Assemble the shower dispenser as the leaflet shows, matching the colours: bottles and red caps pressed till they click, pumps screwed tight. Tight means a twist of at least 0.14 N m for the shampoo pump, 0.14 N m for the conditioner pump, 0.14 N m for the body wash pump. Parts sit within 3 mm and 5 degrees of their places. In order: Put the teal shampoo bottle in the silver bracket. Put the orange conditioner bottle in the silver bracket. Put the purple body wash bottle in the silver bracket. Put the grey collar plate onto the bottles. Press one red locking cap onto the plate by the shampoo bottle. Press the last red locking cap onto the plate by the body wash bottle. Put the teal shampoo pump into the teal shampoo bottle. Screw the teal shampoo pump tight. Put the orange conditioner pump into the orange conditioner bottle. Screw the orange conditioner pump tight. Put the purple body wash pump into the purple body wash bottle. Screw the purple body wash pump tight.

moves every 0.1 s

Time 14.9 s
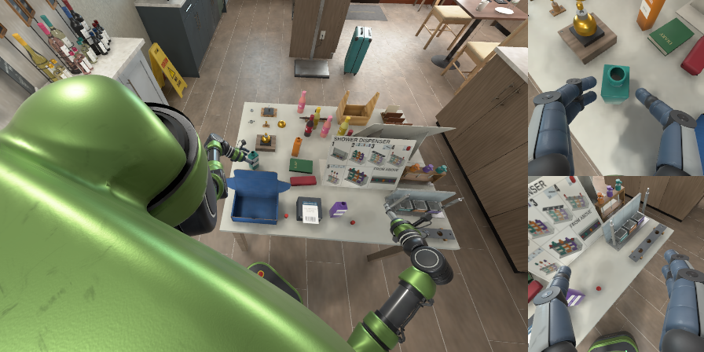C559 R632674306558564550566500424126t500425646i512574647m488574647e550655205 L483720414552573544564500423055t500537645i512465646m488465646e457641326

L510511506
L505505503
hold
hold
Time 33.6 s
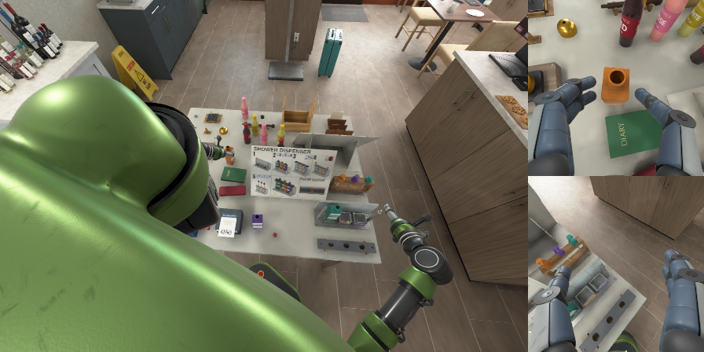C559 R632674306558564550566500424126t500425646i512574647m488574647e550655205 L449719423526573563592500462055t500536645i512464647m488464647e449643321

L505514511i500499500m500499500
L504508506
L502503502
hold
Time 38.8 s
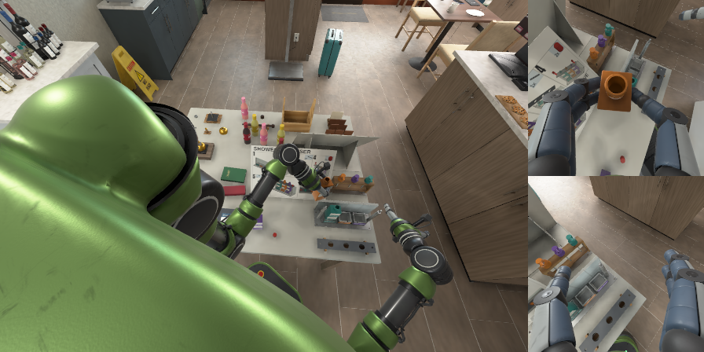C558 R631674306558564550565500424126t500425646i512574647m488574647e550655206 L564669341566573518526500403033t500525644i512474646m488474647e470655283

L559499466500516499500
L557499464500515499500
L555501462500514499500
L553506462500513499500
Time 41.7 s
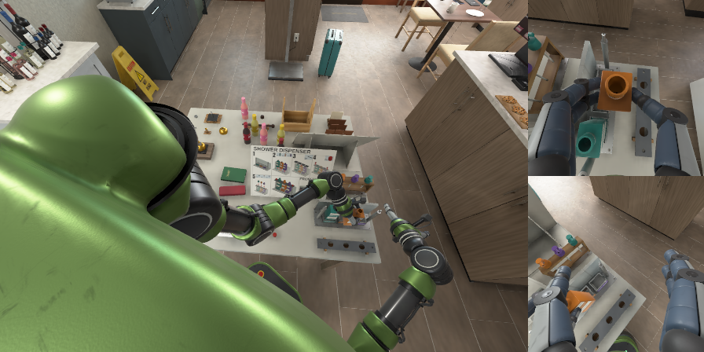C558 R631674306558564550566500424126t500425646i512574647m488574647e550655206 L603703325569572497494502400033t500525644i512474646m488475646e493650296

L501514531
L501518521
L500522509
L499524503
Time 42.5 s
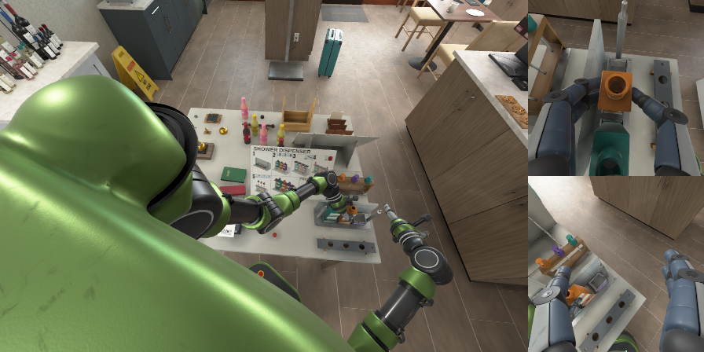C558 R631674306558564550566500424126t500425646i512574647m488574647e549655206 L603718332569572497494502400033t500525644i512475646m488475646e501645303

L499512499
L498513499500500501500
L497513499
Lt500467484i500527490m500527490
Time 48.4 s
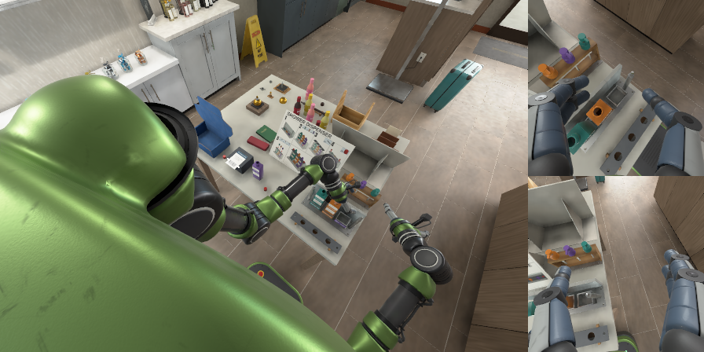C558 R631674307558564551566500425126t500425646i512574647m488574647e549655206 L593689333568573497494502400075t500547645i512455647m488455647e488650298

hold
hold
hold
hold
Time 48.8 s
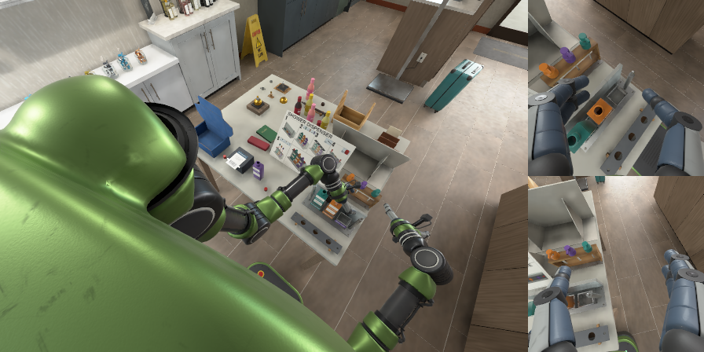C559 R632674306558564550566500424126t500425646i512574647m488574647e550655205 L594689333569573497494502400075t500547645i512455647m488455647e490650297

hold
L491500503500498500500
L479501508500495500500
L463503515500491500500
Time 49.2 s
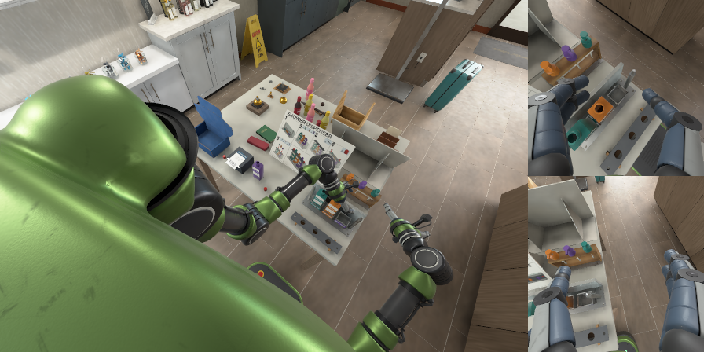C558 R631674306558564550566500424126t500425646i512574647m488574647e549655206 L591689334568573499496502400075t500547645i512455647m488455647e487651296

L452503520500488499500
L444504524500485499500
L441505526500484499500
L440505527500484500500
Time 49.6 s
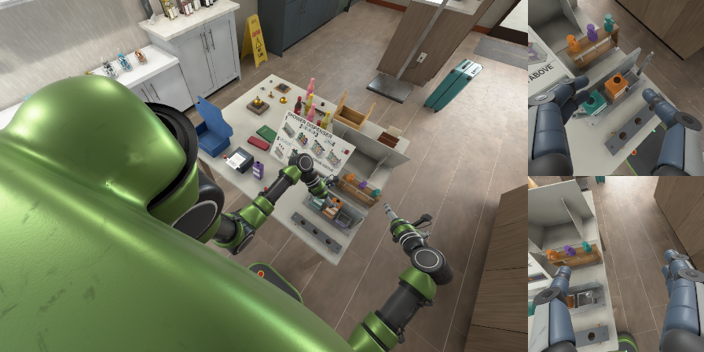C558 R631674306558564550566500425126t500425646i512574647m488574647e550655205 L573691342569572510512502401075t500547645i512455647m488455647e476654289

L440505527500484500500
L440505526500484500500
L439506526501484500500
L439506526501484500500
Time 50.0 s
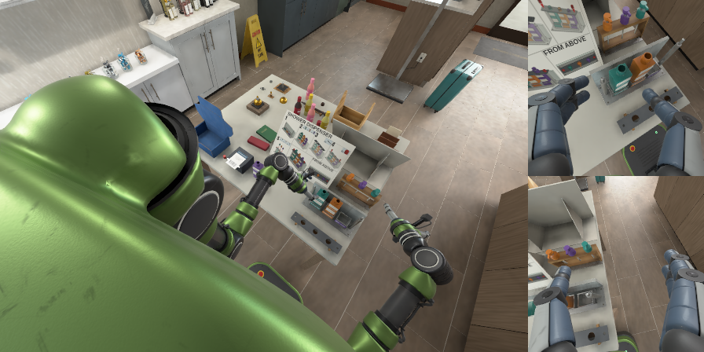C558 R631674306558564550566500425126t500425646i512574647m488574647e550655206 L552693352566572522531501405075t500547645i512455647m488455647e468655281

L439506527501484500500
L440505527500483500500
L440505527500483500500
L440506527500483500500
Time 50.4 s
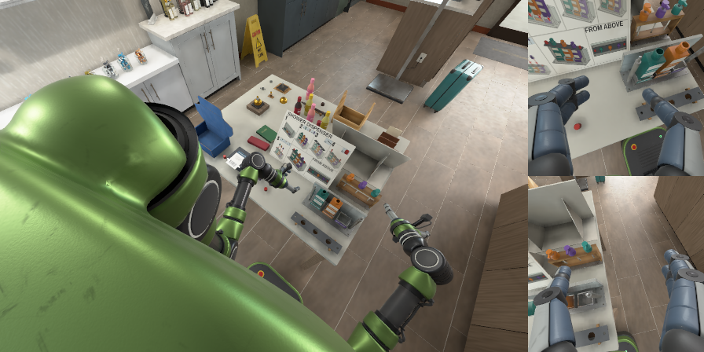C558 R632674306558564550566500425126t500425646i512574647m488574647e550655206 L531695362561571535549501413075t500547645i512455647m488455647e466655275

L440506527501484500500
L440505527501484500500
L440505527500484500500
L440505528500484500500
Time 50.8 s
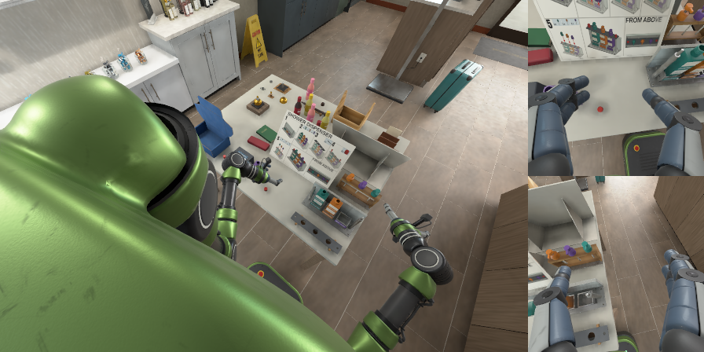C558 R632674306558564550566500425126t500425646i512574647m488574647e550655206 L510697372554571546565500424075t500547645i512455647m488455647e467655274

L440506528500484500500
L443506527500484501500
L448507525500485501500
L463512521500489501500
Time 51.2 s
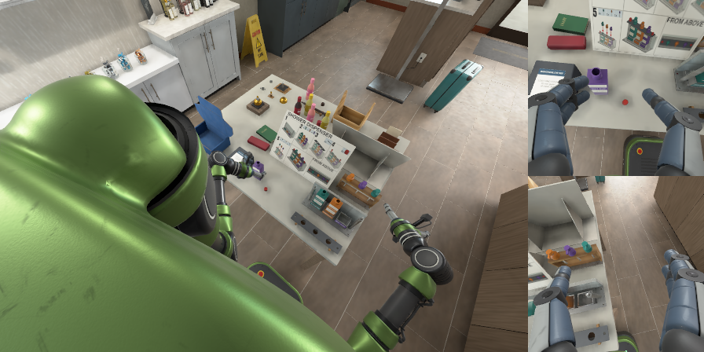C558 R632674306558564550566500425126t500425646i512574647m488574647e550655206 L490699382544571555578500437075t500547645i512455647m488455647e467655278

L478517518500493500500
L493521513500496500500
L501520510
L503513505
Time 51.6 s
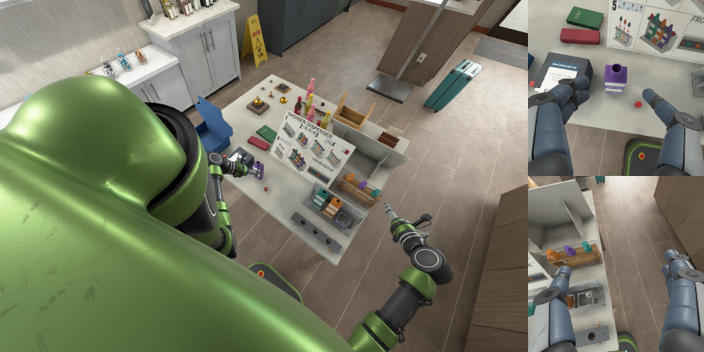C558 R632674306558564550566500424126t500425646i512574647m488574647e550655206 L485706388541571558582500443075t500547645i512455647m488455647e466655282

hold
L500501499
hold
hold
hold
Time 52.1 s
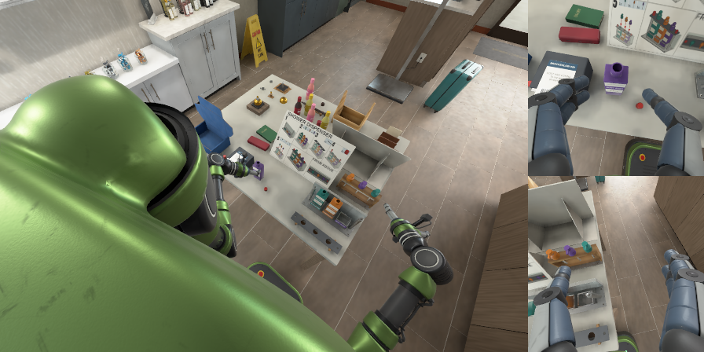C558 R632674306558564550566500424126t500425646i512574647m488574647e550655206 L486707389540571558582500443075t500547645i512455647m488455647e466655283

L503506503t500495500i500504500m500504500
L505513506m500503500
L508521510501501500500t500484498i500512499m500512499
L509524513t500496500i500503500m500503500
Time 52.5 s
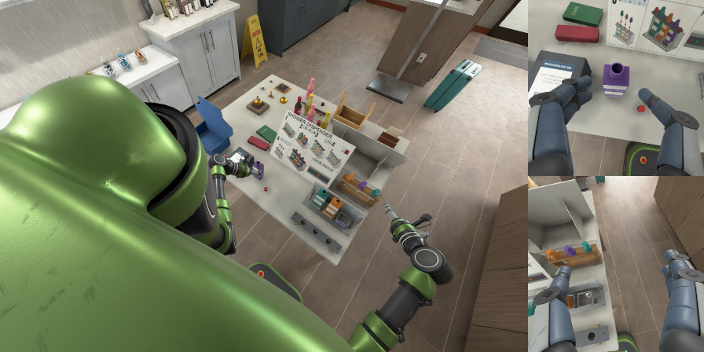C558 R632674306558564550566500424126t500425646i512574647m488574647e550655206 L488713391541571558582500442059t500537645i512461646m488461646e466655285

L510524514t500501500i500499500m500501500
L510522514i500496500m500497500
L510519512
L508514510i500499500
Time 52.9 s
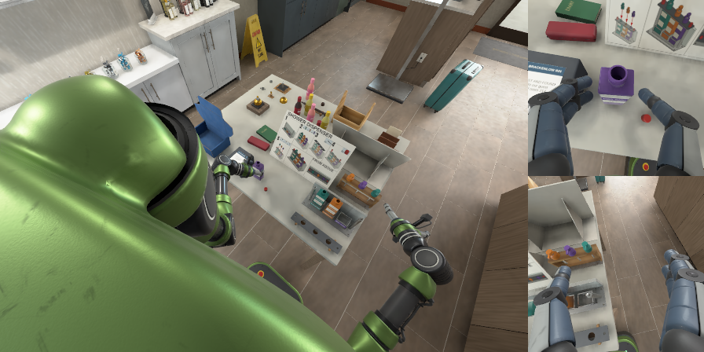C559 R632674306558564550566500424126t500425646i512574647m488574647e550655205 L491721396541570558581500442065t500541645i512459646m488460646e465654292

L505508506m500499500
hold
hold
L500499499
Lt500491500i500508500m500509500
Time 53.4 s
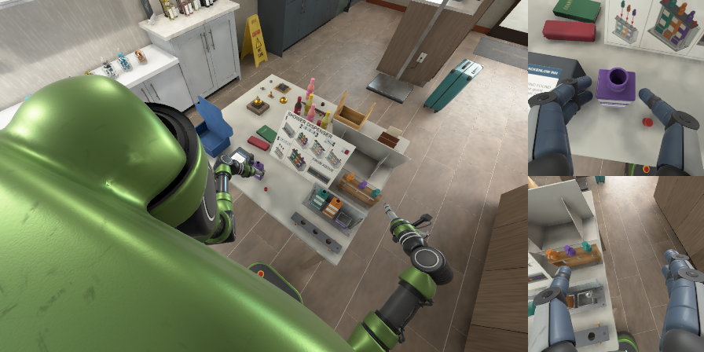C558 R632674306558564550566500424126t500425646i512574647m488574647e550655206 L492722398541570558582500442065t500541645i512459646m488459646e465654295

Lt500488500i500512500m500512500
Lt500488500i500512500m500512500
Lt500499500i500503500m500502500
Lt500491498i500506499m500507499
Lt500477493i500516496m500517496
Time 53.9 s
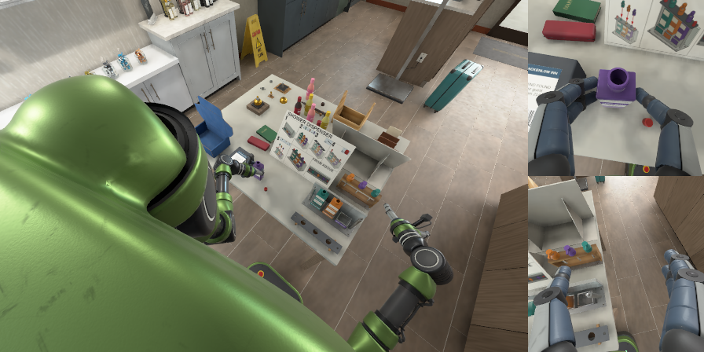C558 R632674306558564550566500424126t500425646i512574647m488574647e550655205 L492722398541570558582500442048t500533645i512468647m488468647e465654295

Lt500466486i500526492m500527492
Li500526492m500527491
Lt500467486i500529491m500530490
Lt500468487
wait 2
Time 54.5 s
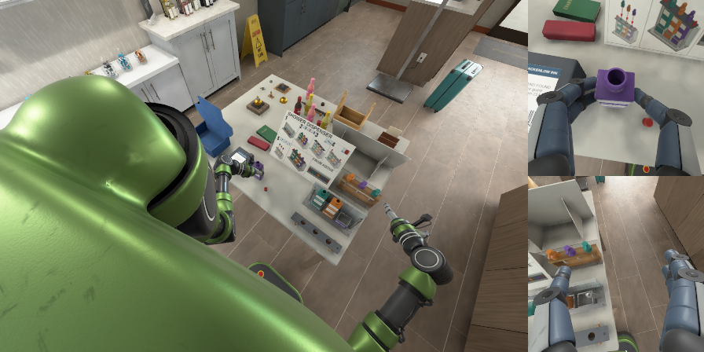C558 R632674306558564550566500424126t500425646i512574647m488574647e550655205 L492722398541570558582500442043t500529644i512468646m488468646e465654295

L500489499
L501477498
L505462494
L512452488
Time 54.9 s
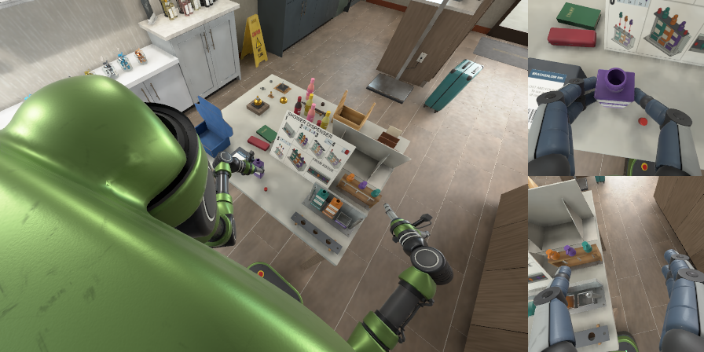C559 R632674306558564550566500424126t500425646i512574647m488574647e550655205 L493714397541571558582500442043t500529644i512468646m488468646e466654292

L524452479500501500500
L535458470
L542465463
L545468460
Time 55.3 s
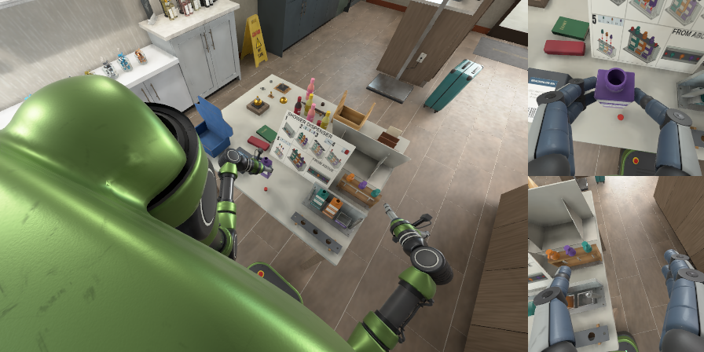C558 R632674306558564550566500424126t500425646i512574647m488574647e550655206 L505699387541571558581501442043t500529644i512468646m488468646e467655280

L547470459500501499500
L547472459500502499500
L547475459
L548477459
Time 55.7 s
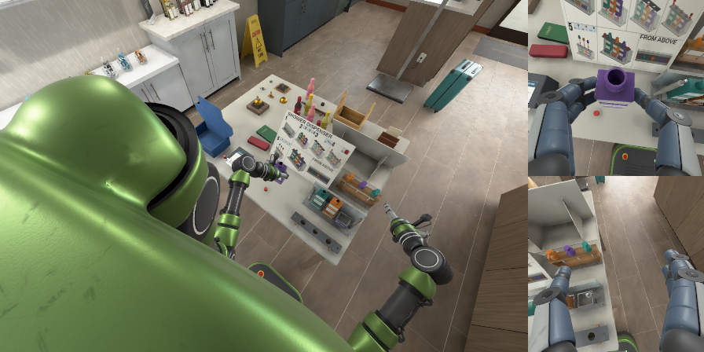C558 R632674306558564550566500424126t500425646i512574647m488574647e550655206 L522690373541571557581501441043t500529644i512468646m488468646e465655269

L549480458501501499500
L549483457501502499500
L549486456
L550489456500502499500
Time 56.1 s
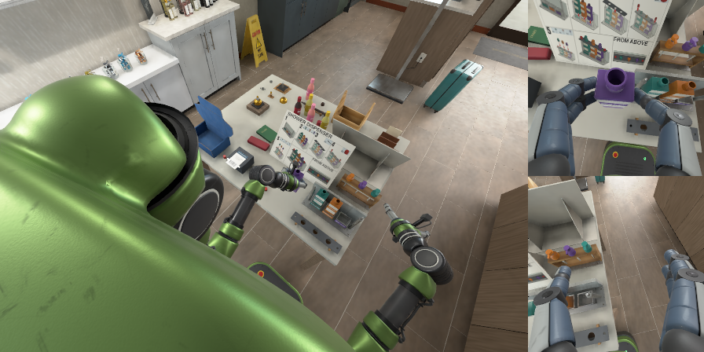C558 R632674306558564550566500424126t500425646i512574647m488574647e550655206 L539684358542571557580501440043t500529644i512468646m488468646e459653263

L551493456
L551495457500502499500
L551498456
L551499456
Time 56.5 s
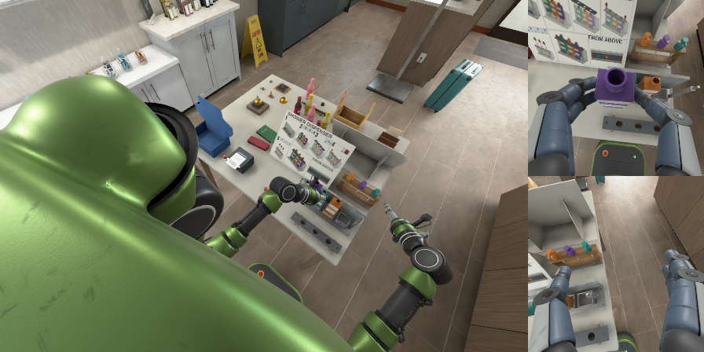C558 R632674306558564550566500424126t500425646i512574647m488574647e550655206 L557683343543570557579501439043t500529644i512468646m488468646e453653266

L551500456500502499500
L551499456
L551499456
L550500456
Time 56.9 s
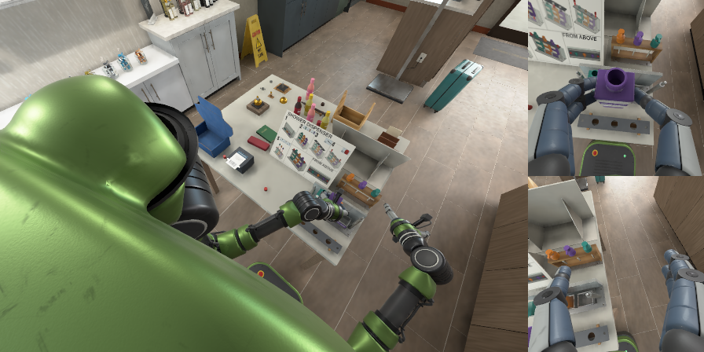C558 R632674306558564550565500424126t500425646i512574647m488574647e550655206 L575683327544570556579501438043t500529644i512468646m488468646e457654274

L547502459500502500500
L542507463
L531518473
L520529483501501501500
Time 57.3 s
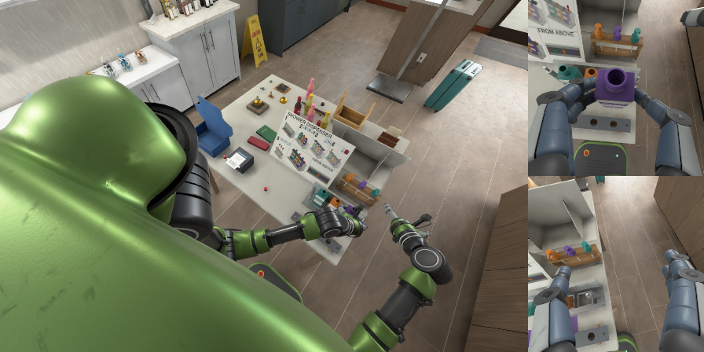C558 R631674306558564550566500424126t500425646i512574647m488574647e550655206 L589687316544570556578501437043t500529644i512468646m488468646e466655278

L511535493
L507533499
L505529503
L504523505t500469488
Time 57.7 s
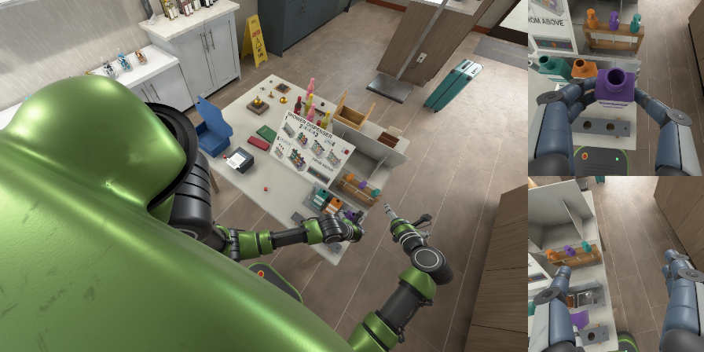C558 R631674306558564550566500424126t500425646i512574647m488574647e550655206 L592699315544570557577503437043t500529644i512468646m488468646e469655279

L503514504
L501506502
hold
hold
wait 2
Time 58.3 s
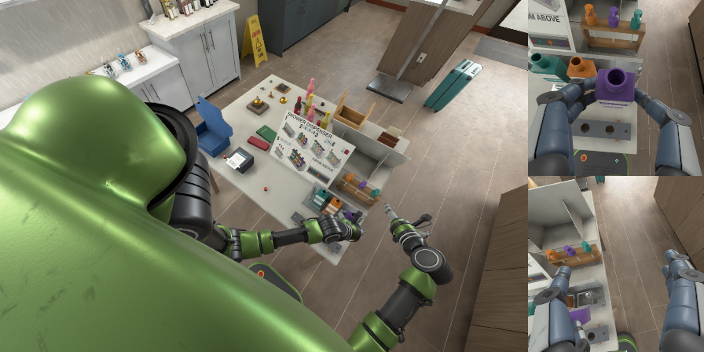C558 R631674306558564550566500424126t500425646i512574647m488574647e550655206 L593701316544570556577503437043t500529644i512468646m488468646e470655279

L504502507
L510504515
L517507524
L520510527
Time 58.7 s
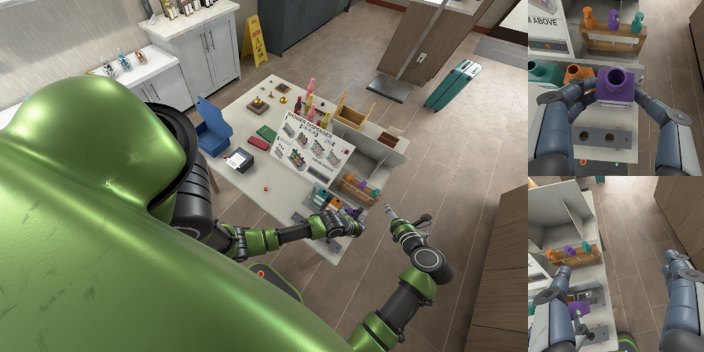C558 R632674306558564550566500424126t500425646i512574647m488574647e550655206 L597703322544570556577503437043t500529644i512468646m488468646e475655280

L516515523
L510519515
L504522506
L500523501
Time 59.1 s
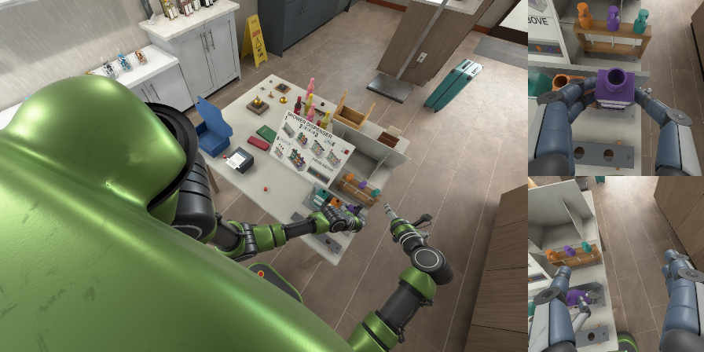C558 R631674306558564550566500424126t500425646i512574647m488574647e549655206 L601710327544570556577503437043t500529644i512468646m488468646e481654283

L499523500
L498521499
L499517500
L499514500
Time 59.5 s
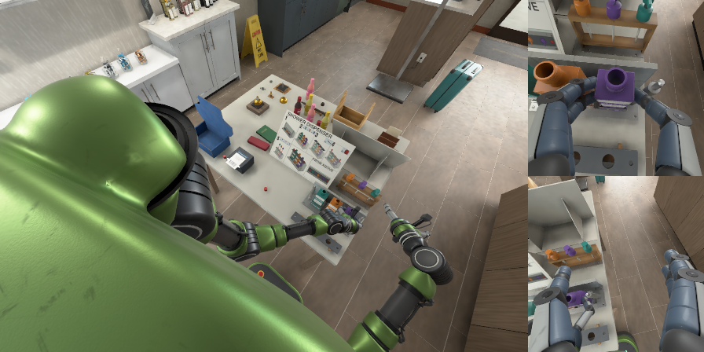C558 R631674306558564550566500424126t500425646i512574647m488574647e550655206 L601717327544570557577503437043t500529644i512468646m488468646e483654283

L499511500
L498514499
hold
Lt500468486i500528491m500529491
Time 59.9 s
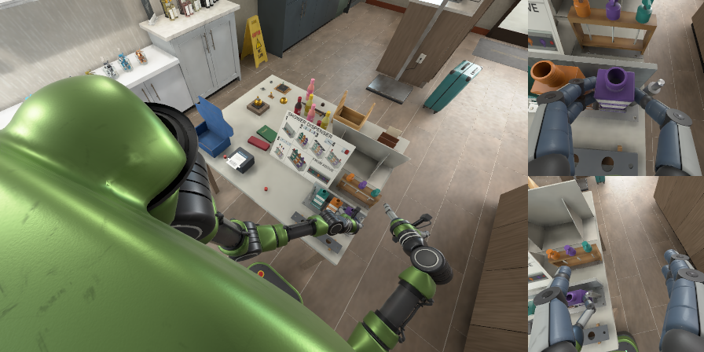C558 R632674307558564551566500424126t500425646i512574647m488574647e551655207 L603718328544569558578503437043t500528644i512468646m488468646e485653285

hold
hold
L497509500
L497505500
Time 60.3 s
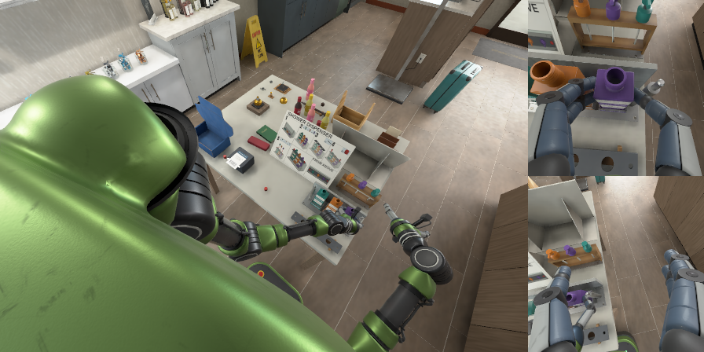C558 R632674307558564551566500424126t500425646i512574647m488574647e551655207 L602718328544569558578503437043t500528643i512468646m488468646e485653284

L497502500
L497499500t500476491i500522494m500523494
Lt500491498i500508499m500508499
L498499500t500501500i500499500m500499500
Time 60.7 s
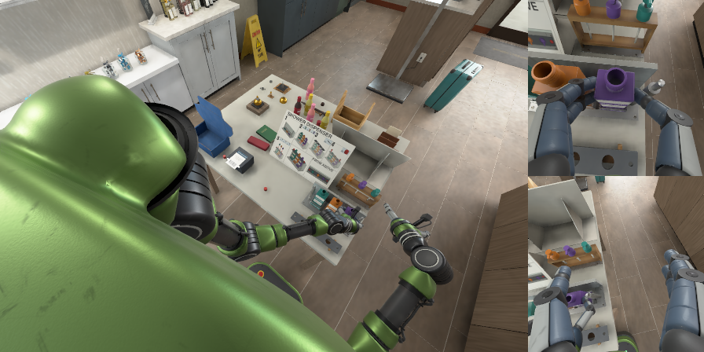C558 R631674306558564550566500424126t500425646i512574647m488574647e550655206 L601717327543570557578503437045t500529644i512468646m488468646e483654283

Lt500502500i500498500m500498500
Lt500502500i500496500m500497500
Lm500497500
Lt500501500
Li500496500m500497500
L498499499
L496493496i500496500m500497500
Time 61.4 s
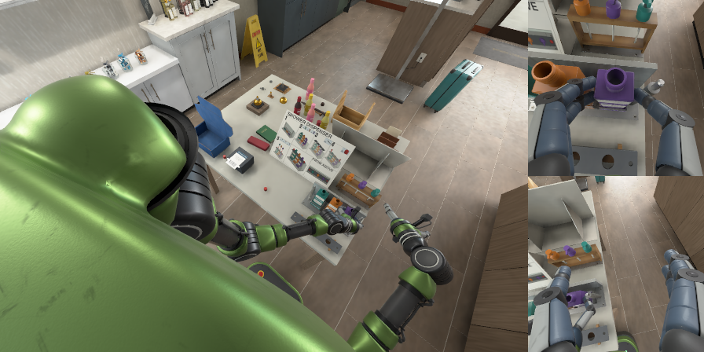C558 R631674306558564550566500424126t500425646i512574647m488574647e550655206 L601717327543570557577503437049t500532644i512466647m488465647e483654284

L493487492i500495500m500497500
L489477487t500502500i500498500m500499500
L486470483t500503501i500501500m500501500
L486461483t500503501i500502500
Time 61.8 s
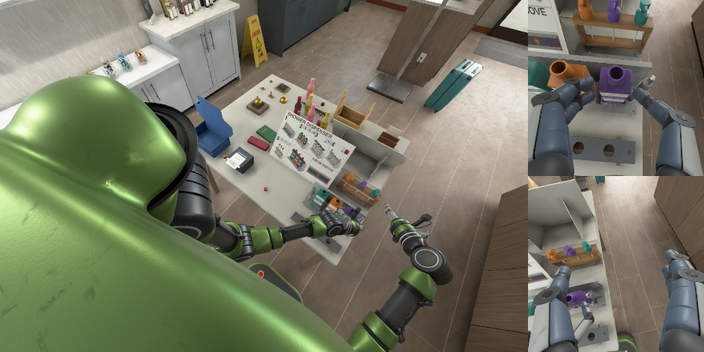C558 R631674306558564550566500424126t500425646i512574647m488574647e550655206 L598711323544570556577503437054t500533644i512462647m488463646e478654281

L488457485t500503501
L492455490t500502501i500502500
L496457495i500501500
L498465498
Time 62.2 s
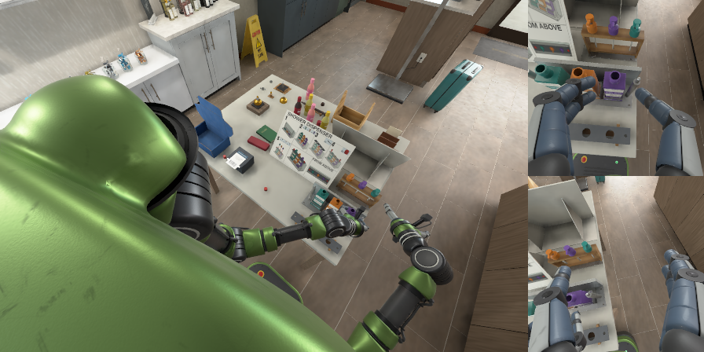C558 R632674306558564550566500424126t500425646i512574647m488574647e550655206 L595696320544570556577502437055t500536645i512464647m488464647e473655280

L499474500
L499485500
hold
hold
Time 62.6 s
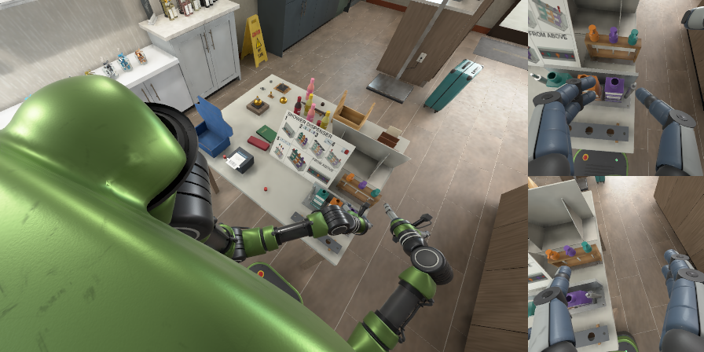C558 R631674306558564550566500424126t500425646i512574647m488574647e550655206 L595689319544570556577503437056t500537645i512464647m488464647e473655280

L499499499
hold
hold
B499505498
B498514494
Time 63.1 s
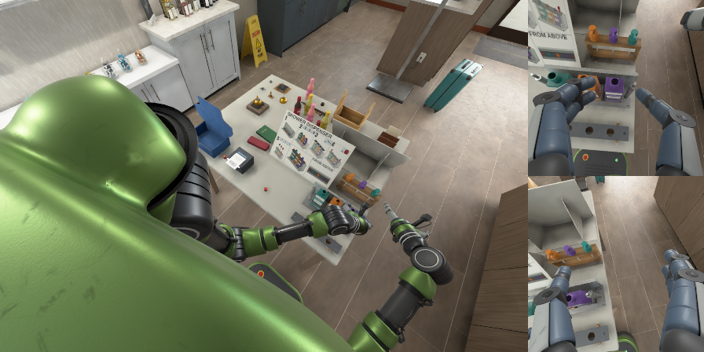C558 R631674307558564551566501424126t500425646i512574647m488574647e549655206 L595689320544570556577503437056t500537645i512464647m488464647e472655280

B496524490
B495533486
B493541483
B492549479
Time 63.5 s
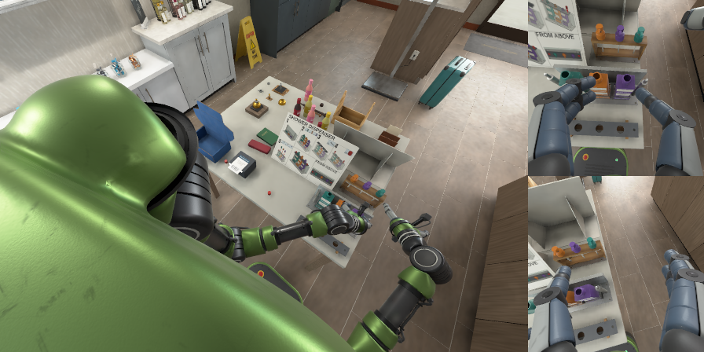C558 R631674307558564551566500425126t500425646i512574647m488574647e551655205 L594689320544570556577503437056t500537645i512464647m488464647e473655279

B492556476
B492562474
B491565472
B490568471
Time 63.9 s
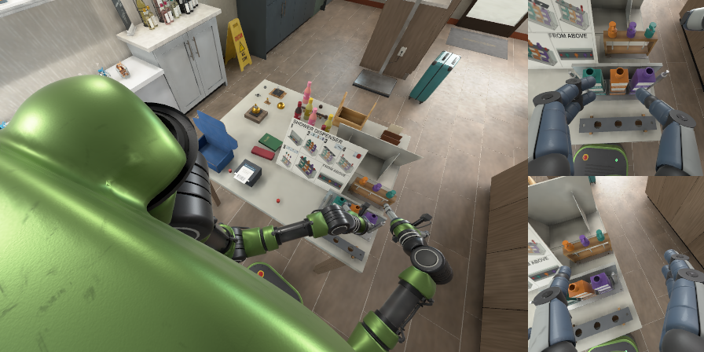C558 R631674306558564550566500424126t500425646i512574647m488574647e553655205 L595689320544570556577503437056t500537645i512464647m488464647e475655278

B490569471
B490569471
B490567471
B491564473
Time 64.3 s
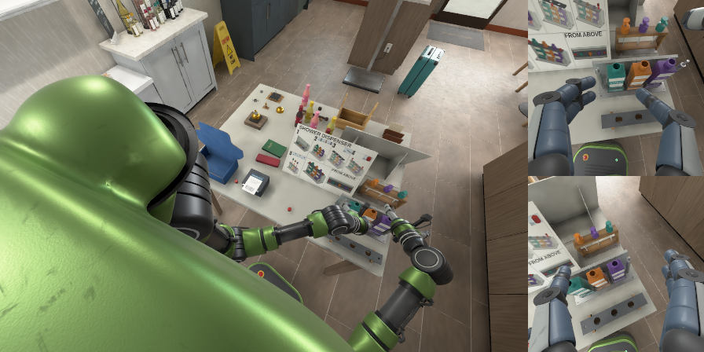C558 R632674306558564550566500424126t500425646i512574647m488574647e554655205 L595689319544570556577502437056t500537645i512464647m488464647e476655278

B491559475
B492553477
B493546480
B494539484
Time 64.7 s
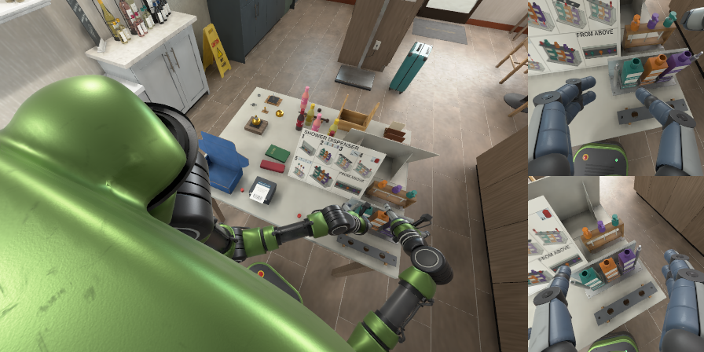C559 R632674306558564550566500424126t500425646i512574647m488574647e553655205 L596689319544570556577502437056t500537645i512464647m488464647e476655278

B495530487
B497520491
B499510496
hold
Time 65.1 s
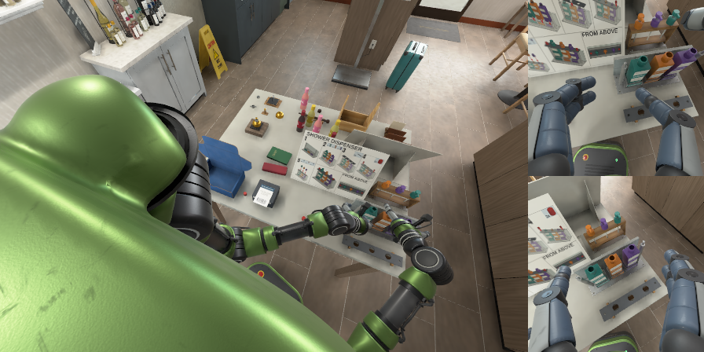C559 R632674306558564550565500424126t500425646i512574647m488574647e551655205 L596689319544570556577502437056t500537645i512464647m488464647e475655279

hold
hold
hold
hold
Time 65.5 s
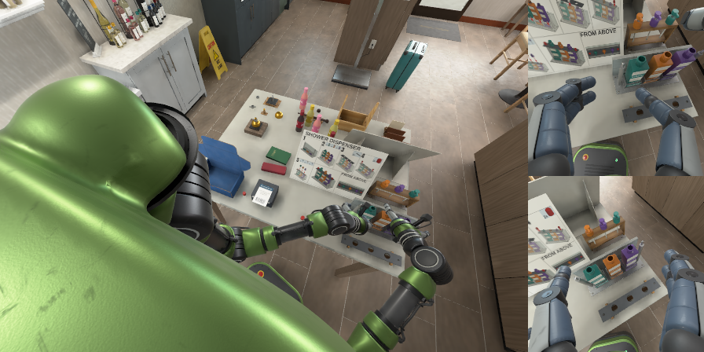C558 R631674306558564551566500424126t500425646i512574647m488574647e549655206 L595689320544570556577503437056t500537645i512464647m488464647e472655280

hold
hold
hold
hold
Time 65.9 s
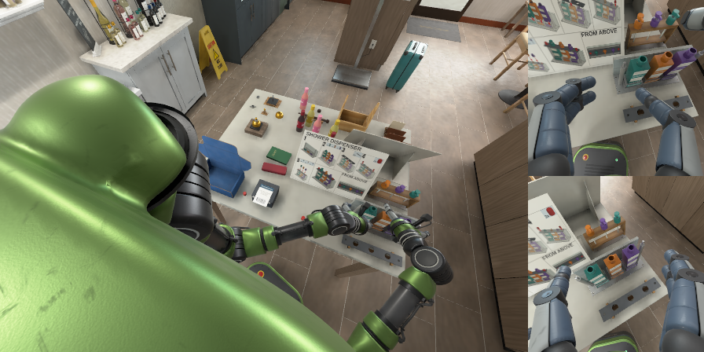C558 R632674306558564550566500424126t500425646i512574647m488574647e550655206 L595689319544570556577503437056t500537645i512464647m488464647e473655280

R500503498500502502500t500505500i500495500m500495500
R499507497499505504500t500512500i500488500m500488500
R499513495499509508500
R499517494498513511500t500511499i500489499m500489499
